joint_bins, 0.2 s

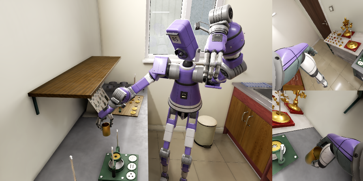R joints 48 44 -12 101 19 -96 53, 526 -406 184, 0 1 -100, 71 -70 -1, 43, tips 16 17 124, 24 75 126, 6 75 125, -10 43 56. L joints 131 12 -42 54 48 -112 26, 586 121 620, 0 0 -100, -100 0 0, 96, tips 15 12 123, 21 -106 124, 4 -106 125, -13 -107 122. Torso joints 471. Base. Camera 1240 104 783, -85 -36 -38, -39 92 0

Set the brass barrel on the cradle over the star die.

158 113 111 101 125 136 111 77 128 128 128 128 128 128 128 128 128 128 128 128 128 128 128 128 128 128 128 255 128 128 128 128 128 128 128 128 128 128 128 128 128 128 128 128
